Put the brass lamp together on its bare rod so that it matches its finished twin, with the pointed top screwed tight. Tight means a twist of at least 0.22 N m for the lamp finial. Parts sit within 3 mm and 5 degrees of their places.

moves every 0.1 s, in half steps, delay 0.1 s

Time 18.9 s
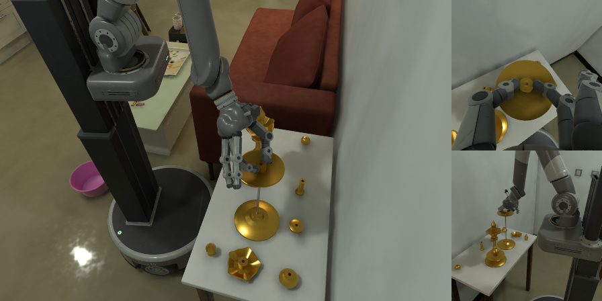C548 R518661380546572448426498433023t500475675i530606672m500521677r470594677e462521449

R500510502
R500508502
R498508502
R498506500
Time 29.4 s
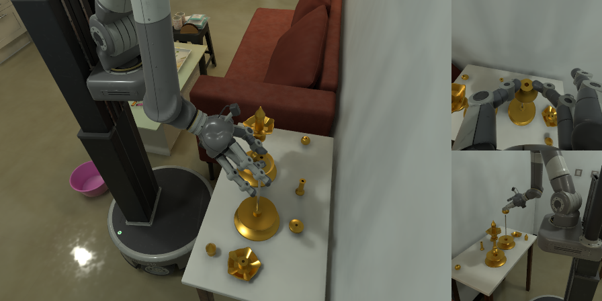C548 R518654379582556487487497401020t500477675i530595677m500520677r470595676e455524427

hold
hold
hold
R500502500
R502506502
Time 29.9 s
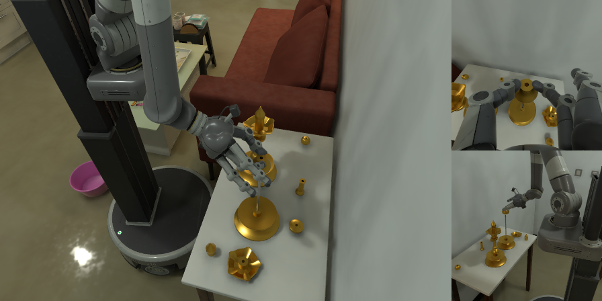C548 R517655379582556487487497401020t500477675i530595677m500520677r470595676e456525426

R500506502
R498504500
R498504500
R498506500
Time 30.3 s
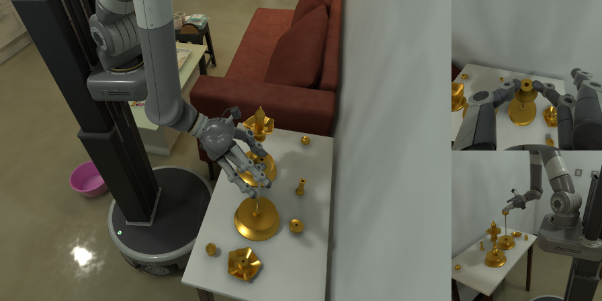C548 R518657379582556487487497401020t500477675i530595677m500520677r470595676e457526425

R498508500499500496500
R496508501499500494500
hold
hold
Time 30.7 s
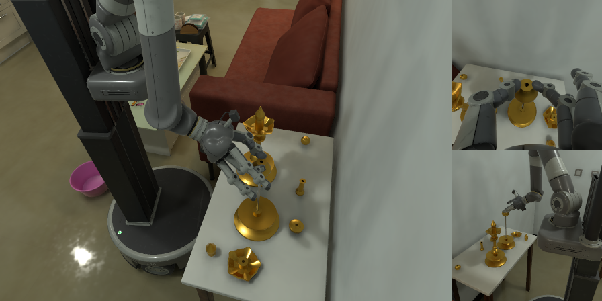C548 R517659379583554487487497401020t500477675i530595677m500520677r470595676e459529422

hold
hold
R498518500
R498542500e531536473
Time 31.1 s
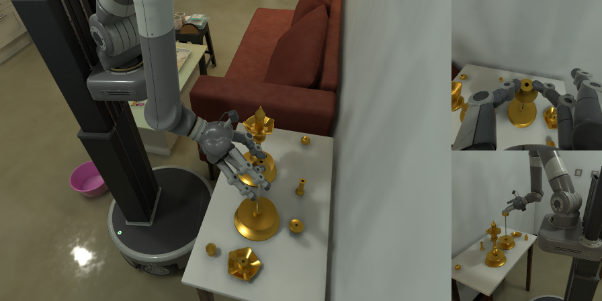C548 R518659379583554487487497401020t500477675i530595677m500520677r470595676e459529422

R500562500e540556460
R500576500e540566450
R498582500e539576446
R498584500e535580447
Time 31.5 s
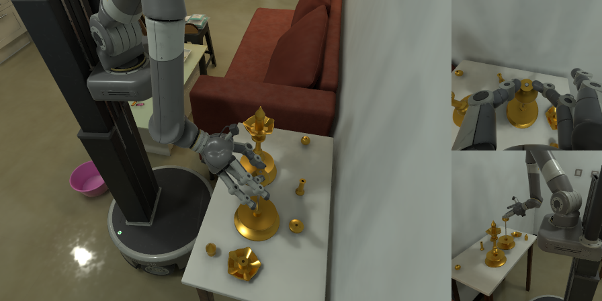C548 R518672379583554487487497401020t500477675i530595677m500520677r470595676e467540413

R498586500e530582452
R498586502e527584457
R498582502e522582460
R498578500e517578465
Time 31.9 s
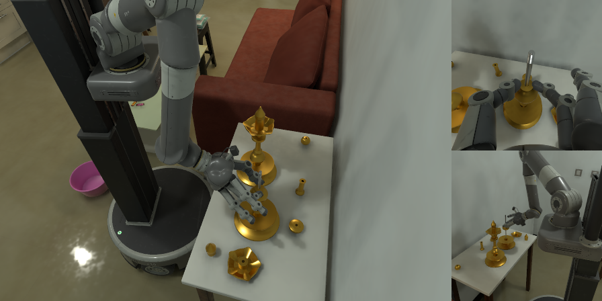C548 R518695380584554487487497401020t500477675i530595677m500520677r470595676e475563400

R498562500e511564475
R498544502e507546484
R498528502e506530492
R498522500t500514495m500478491
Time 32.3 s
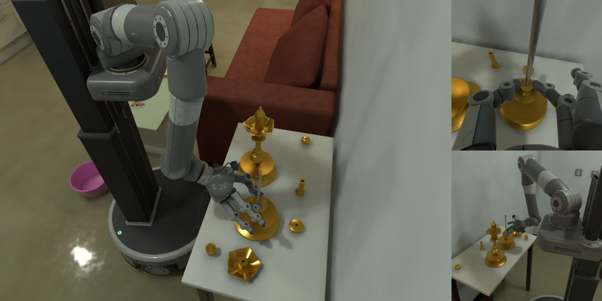C548 R518707380584553487487497401020t500477675i530595677m500520677r470595676e477573396

R498512500t500505499m500492498
R498502500t500499500m500501500
Rt500498500m500502500
Rt500497500m500503500
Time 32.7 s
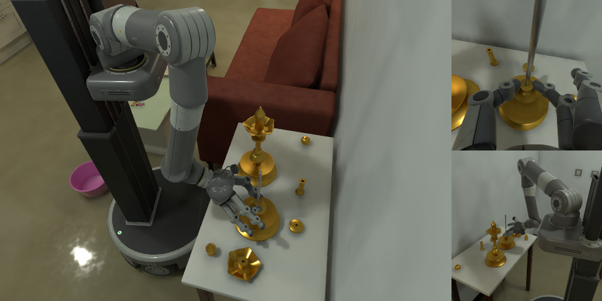C548 R517710380584553487487497401023t500476675i530595677m500522678r470595676e478576395

Rt500496500m500503500
Rt500489500i500515492m500511500r500515492
Rt500487500i500518490r500520489
Rt500492500i500517490m500507500r500520488
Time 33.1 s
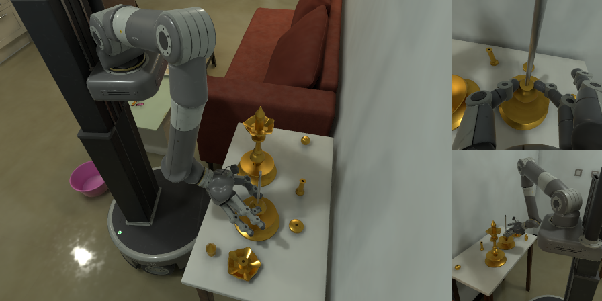C548 R517710380583554487487497401032t500471675i530598675m500526678r470597675e478576395

Rt500497500i500514490r500516489
R494494501i500512490r500511491
R478478503i500510492
R464458504r500504496
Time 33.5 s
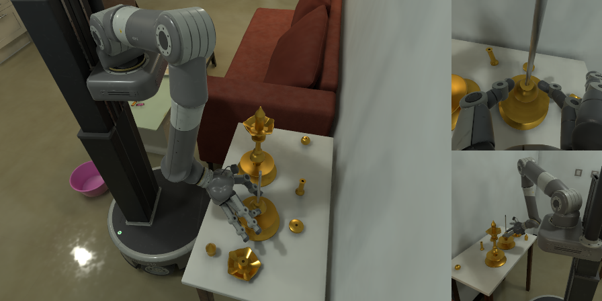C548 R517710380583554487487497401046t500463675i530618662m500533678r470620661e477576395

R458436503500498500500i500503497
R459420501498494500500e474424520
R467408497498494502500i500501499e475412536
R479402499498492502500i500503497e472404547
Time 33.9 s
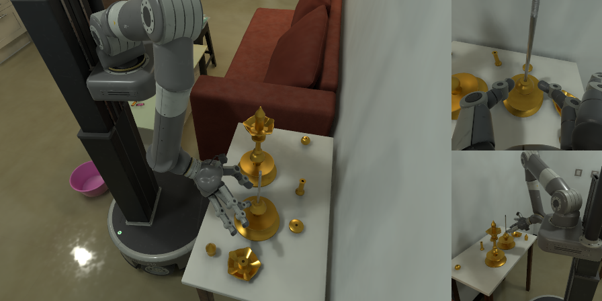C548 R507694380583554488489495401046t500463675i530621660m500533678r470624657e470558399

R491398498498492502500i500503497e471402560
R503398495499492504500i500504496e471404572
R518400498497490505500e470408583
R538408504495490507500i500505496
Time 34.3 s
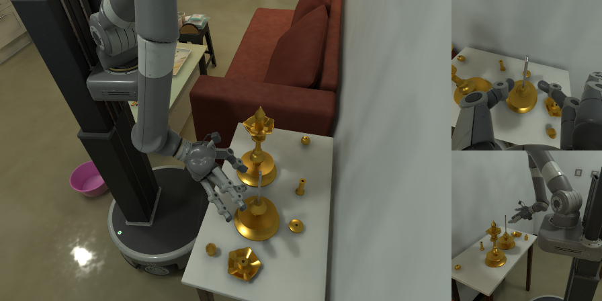C548 R506672380582556492494494400046t500463675i530620661m500533678r470624657e464536414

R562426513496492509500
R583450520498492509500
R593480528498494511500
R595506530499496513500
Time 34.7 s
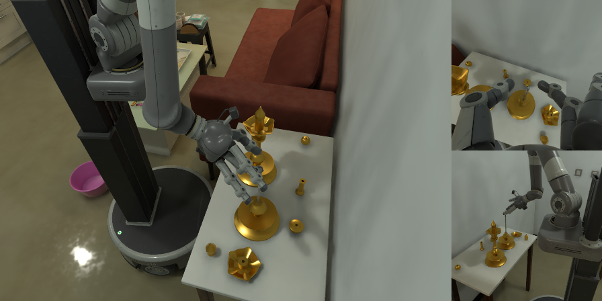C548 R520658383579561496501491400046t500463675i530625657m500533678r470624657e462526431

R594524534499496513500e547514535
R588538535498496511500e556526528
R582548535500496510500e557534518
R573558535502496510500e558542511
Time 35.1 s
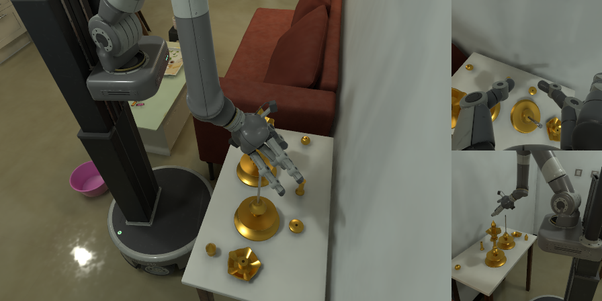C548 R541665391573569498505492401046t500463675i530625657m500533678r470624657e473532436

R564568537502494508500
R551578536503492503500
R537586535504490499500
R519594531505490497500e553578474
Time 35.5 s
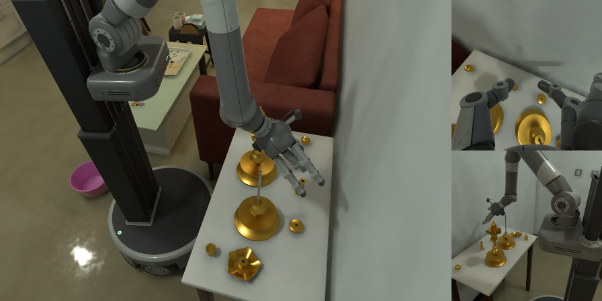C548 R553678398569572503511494401046t500463675i530625657m500533678r470624657e483541436

R506598525507490494500e550586466
R499596523506490492500e540588458
R498584517506492492500e530582460
R498570511505494495500
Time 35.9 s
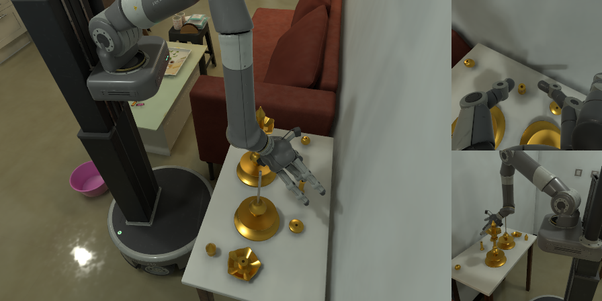C548 R556702405571569513519499402046t500463675i530625657m500533678r470624657e495563427

R499550504
R500534502502500498500
R502522502
R502514502
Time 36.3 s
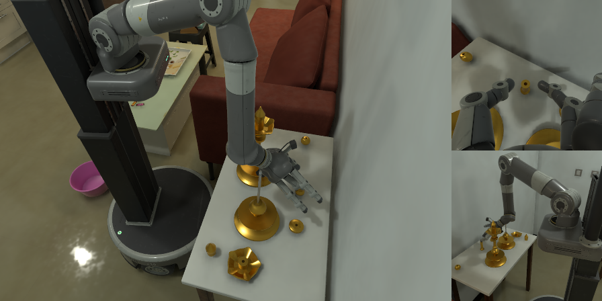C548 R556711406572567516521500402046t500463675i530625657m500533678r470624657e497571424

R500506500
hold
hold
R500500500
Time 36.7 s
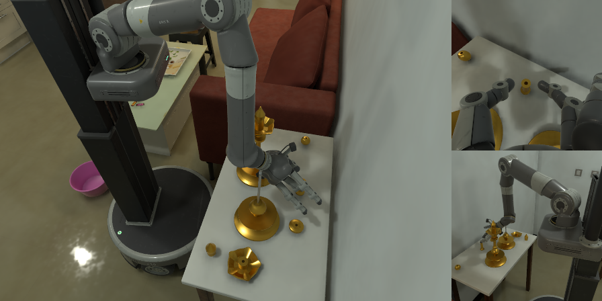C548 R557713406573567516521500402046t500463675i530625657m500533678r470624657e497572423

hold
hold
R500500500
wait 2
R506516501
R511530504
R513540503e515540503
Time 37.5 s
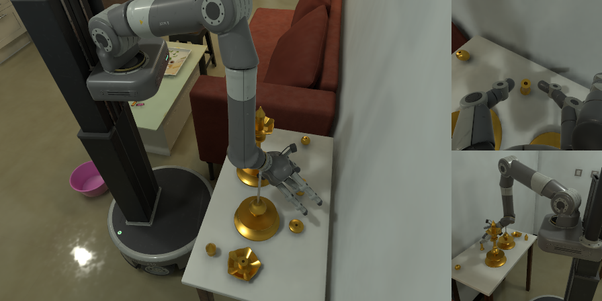C548 R558716407573567516521500402046t500463675i530625657m500533678r470624657e498574423

R513544503
R509538504
R504528501
R502518500
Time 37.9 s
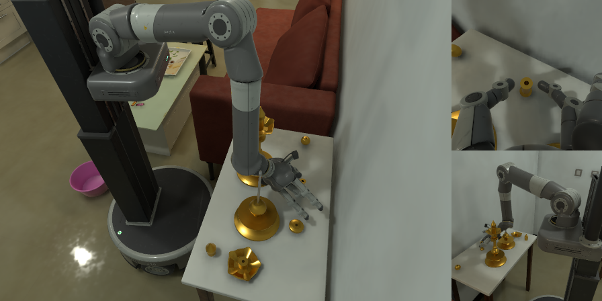C548 R560725407573567516521501402046t500463675i530625657m500533678r470624657e501584422

R500514500t500503500m500496500
R500508500t500511500m500489500
Rm500489500
Rt500511500m500488500
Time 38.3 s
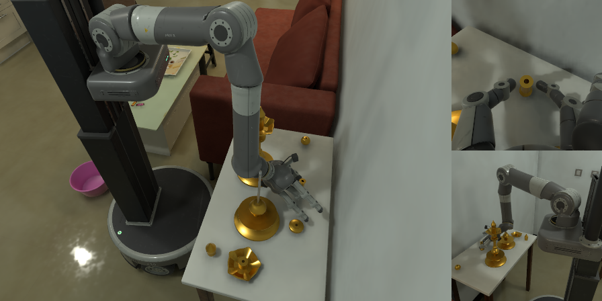C548 R560727407573567516521500402035t500469675i530625657m500527678r470624657e501586422

R500500500t500511500m500488500
Rt500511500m500495500
Rt500506500m500495500
Rt500502499i500499501m500494498r500500501
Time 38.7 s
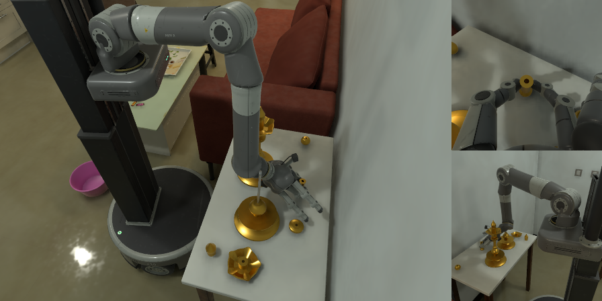C548 R560727407573567516521500402015t500479676i530625657m500518679r470624657e501586422

Rt500507496i500496504m500481492r500496504
R500498500t500514493i500493506m500472486r500493506
R500484500t500517493i500491507m500472486r500493506
R502462500500502500500t500518493i500490508m500473487r500492506
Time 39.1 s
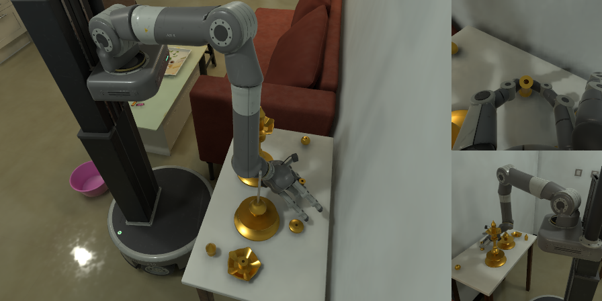C548 R560726407573567516521500402012t500479675i530617664m500515677r470619662e501584422

R503438495498506500500i500493505r500492506e492440518
R502420491498510500500i500497502r500492506e488422527
R507406484498518500500i500498501r500492505e481410533
R507400478497524503500i500497502r500492505e474404541
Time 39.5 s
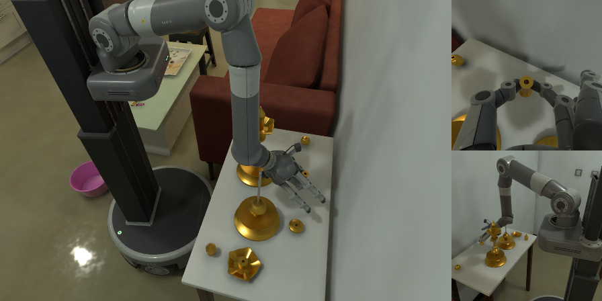C548 R561712406573567510515499401012t500479675i530609669m500515677r470611668e499574425

R504398470498524502500i500496502r500492505e468410538
R498400466500522500500i500496503r500492504
R490402463500518498500
R479404462500514498500i500497501r500496502
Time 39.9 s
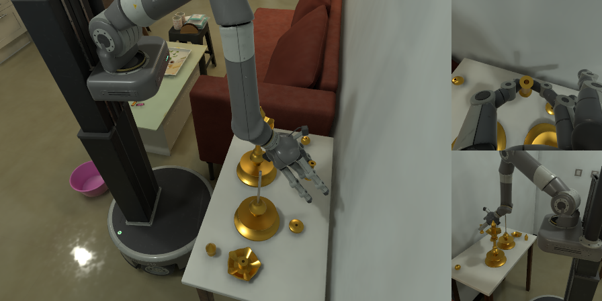C548 R561689398573568497497498400012t500479675i530606672m500515677r470601674e492553433

R463408463502510498500i500502498r500495502e445430508
R451414466502508498500e440434507
R442422468502508498500
R431428468502508498500
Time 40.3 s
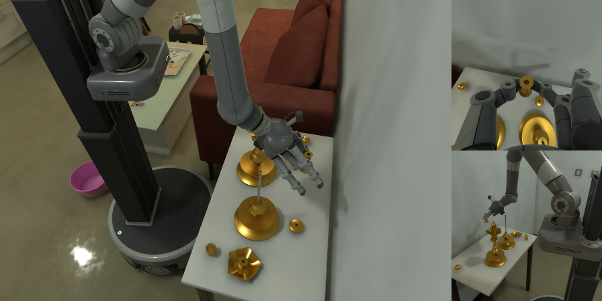C548 R552669390574566491488499401012t500479675i530601675m500515677r470595676e479537435

R424434470502506498500
R418442473500506500500
R412452475500506500500
R413460477502506502500e443466511
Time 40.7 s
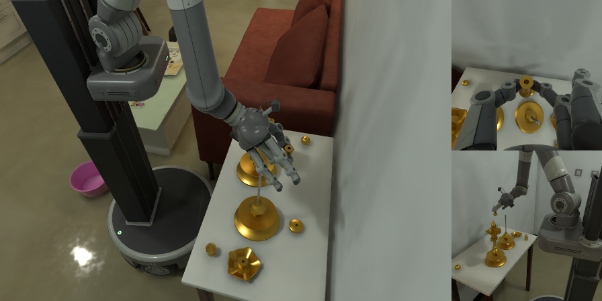C548 R534655384574566486482499402012t500479675i530601674m500515677r470595676e463525436

R426476480502506502500e459478507
R444492486500504502500
R465508491
R482516494
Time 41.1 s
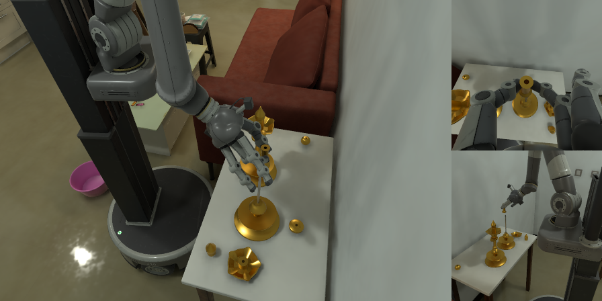C548 R519651380573566484478500402012t500480675i530601674m500515677r470595676e453519437

R491518498500502502500
R498512500
R498506502500500500500
hold
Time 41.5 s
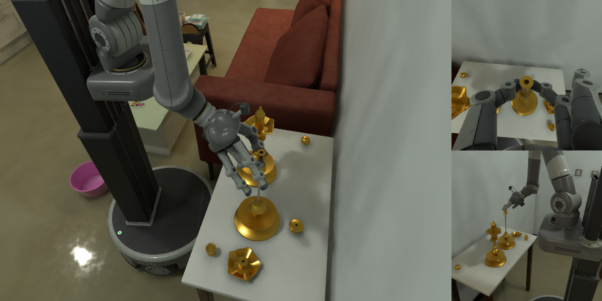C548 R518655380572567483478500403012t500479675i530601674m500515677r470595676e454521435

hold
hold
R502502500
R504506499
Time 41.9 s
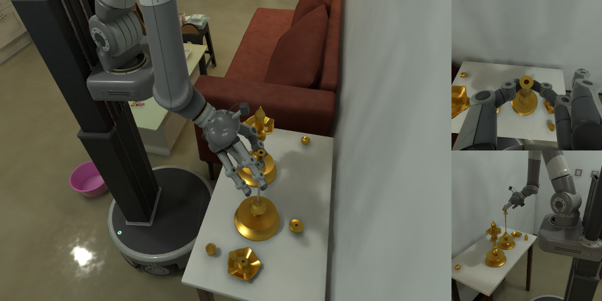C548 R518655379573567483478500402012t500479675i530601674m500515677r470595676e454521435

R502508500498500502500
R500506500
R500506500500500500500
R500510500
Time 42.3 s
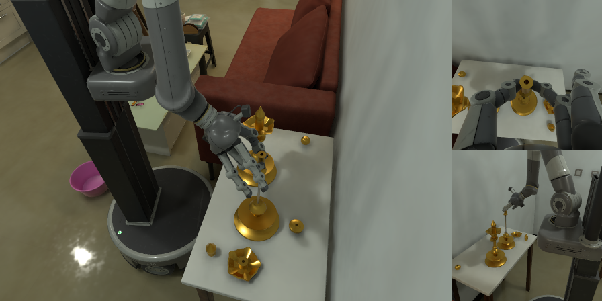C548 R518657379572567483478499402012t500479675i530601674m500515677r470595676e456522434

R500510500
R500508500
R498504500
hold
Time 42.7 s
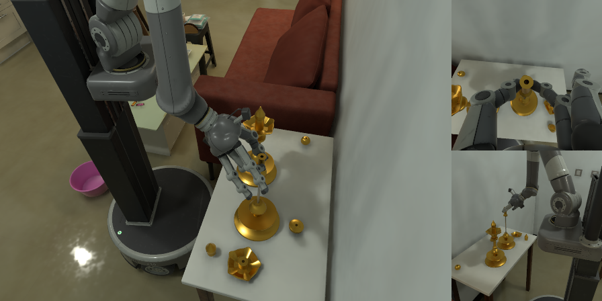C548 R518659379572567483478499402012t500479675i530601674m500515677r470595676e458523433

hold
hold
R500518500
R500540500
R500562500
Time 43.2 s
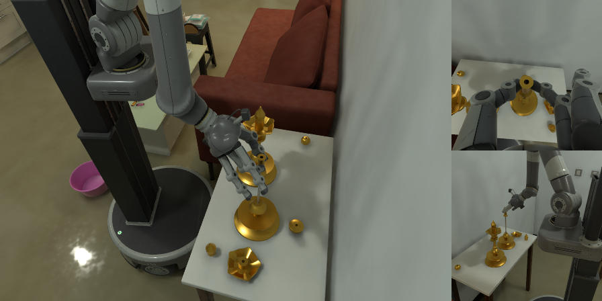C548 R518660379572567483478499402012t500479675i530601674m500515677r470595676e459524432

R500576500e558558458
R500582500e560568456
R500584500e553570455
R498580500e546572457
